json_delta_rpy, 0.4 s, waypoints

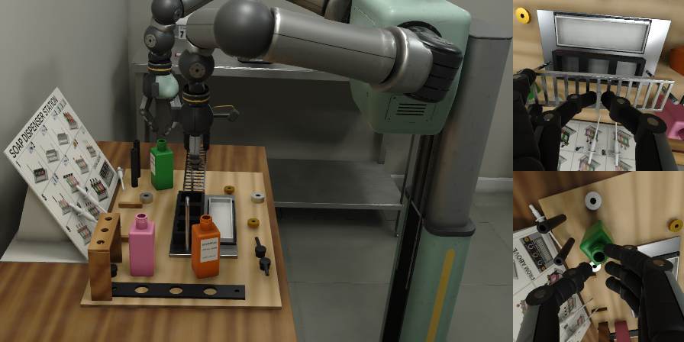R 591 -203 186, -1 0 -100, -98 17 1, 14, tips 0 -17 145, 23 15 147, 0 15 147, -23 15 146. L 493 16 191, 0 -8 -100, 0 100 -8, 3, tips 0 12 145, 23 -77 145, 0 -8 146, -23 -77 145. Base. Camera 455 1258 764, -8 -90 -43, -100 6 6

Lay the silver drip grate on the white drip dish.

{"right": {"position": {"x": 0.1, "y": 0.6, "z": -0.5}, "rotation": {"roll": -0.1, "pitch": -0.2, "yaw": 0.0}, "thumb": {"thumb_x": 0.0, "thumb_y": 0.1, "thumb_z": 0.1}, "index": {"index_x": 0.0, "index_y": 0.6, "index_z": -0.2}, "middle": {"middle_x": 0.0, "middle_y": 0.3, "middle_z": -0.3}, "ring": {"ring_x": 0.0, "ring_y": -0.2, "ring_z": 0.0}}, "left": {"position": {"x": -49.2, "y": -10.7, "z": -84.9}, "rotation": {"roll": 0.1, "pitch": 0.2, "yaw": -0.5}, "grip": 0.00, "thumb": {"thumb_x": 0.0, "thumb_y": -14.0, "thumb_z": -6.2}, "middle": {"middle_x": 0.0, "middle_y": 15.9, "middle_z": -7.9}}, "base": {"forward": -0.1, "left": 0.0, "turn_left": 0.0}}
